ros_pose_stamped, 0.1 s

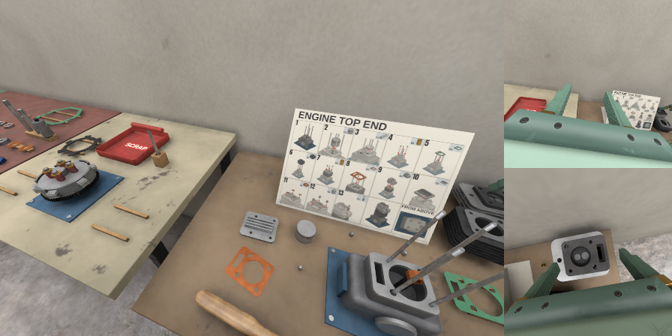R 545 -714 121, 39 -14 -91, -31 -95 1, 110. L 496 238 537, 88 -40 -26, -41 -91 0, 60. Base. Head 0 41. Camera 217 0 495, 75 0 -66, 0 -100 0
right_pose: {position: {x: 0.5452, y: -0.7141, z: 0.1211}, orientation: {x: 0.965, y: -0.151, z: 0.209, w: 0.039}}
right_gripper: {position: 0.1100}
left_pose: {position: {x: 0.4959, y: 0.2377, z: 0.5372}, orientation: {x: 0.775, y: -0.166, z: 0.596, w: 0.129}}
left_gripper: {position: 0.0596}
base: {forward: 0.0000, left: 0.0000, turn_left: 0.000}
head: {pan: 0.001, tilt: 0.722}

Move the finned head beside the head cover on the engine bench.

right_pose: {position: {x: 0.5494, y: -0.7189, z: 0.1173}, orientation: {x: 0.961, y: -0.165, z: 0.217, w: 0.040}}
left_pose: {position: {x: 0.4960, y: 0.2381, z: 0.5370}, orientation: {x: 0.775, y: -0.166, z: 0.596, w: 0.129}}
base: {forward: 0.0000, left: 0.0001, turn_left: 0.000}
